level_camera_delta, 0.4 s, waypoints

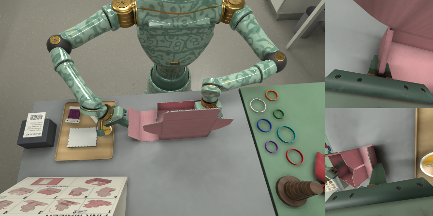R -137 860 341, 59 80 -7, -81 59 -7, 0. L 215 889 367, 3 94 -34, -100 1 -8, 9. Base. Camera 911, 1 89 45, 100 -2 0

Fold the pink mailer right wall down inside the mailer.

R521498501500500500501 L499504499498500500491 B500500500
